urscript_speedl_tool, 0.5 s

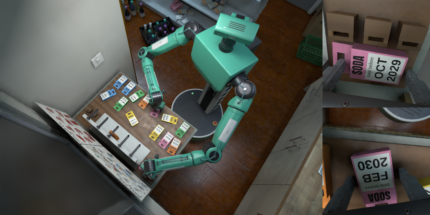R -17 1413 546, 0 100 1, 92 0 -40, 76. L -72 1404 73, -9 99 -10, 75 0 -66, 102. Base. Camera 1441, 1 93 36, 100 -1 0

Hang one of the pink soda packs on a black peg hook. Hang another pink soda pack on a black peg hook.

speedl(in_tool([0.000, 0.000, -0.002, 0.01, -0.02, 0.00]), a=5) # right
rq_move(134) # right
speedl(in_tool([0.001, 0.000, -0.003, 0.00, 0.00, -0.03]), a=5) # left
rq_move(67) # left
set_base([0.000, 0.000, 0.000])
